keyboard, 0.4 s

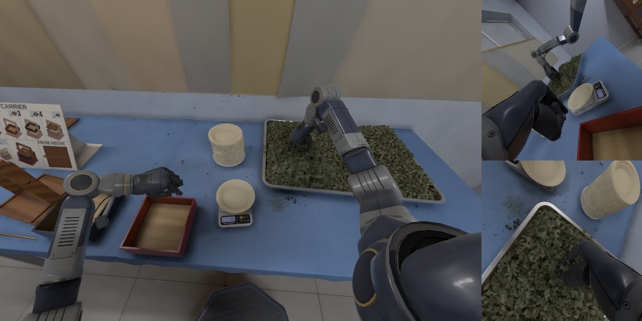R 274 494 518, 50 86 -3, -84 50 19, 0, tips 14 45 123, 22 47 125, 5 48 125, -13 47 122, -28 103 103. L -203 483 305, 45 86 25, -85 49 -17, 0, tips 21 -44 80, 17 -47 124, 6 -43 75, -10 -40 66, -22 -38 60. Base. Head -12 47. Camera 1382, 0 73 68, 100 0 0

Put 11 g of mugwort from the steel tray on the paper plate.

R> a29 r14 s14 little 0 -5 2
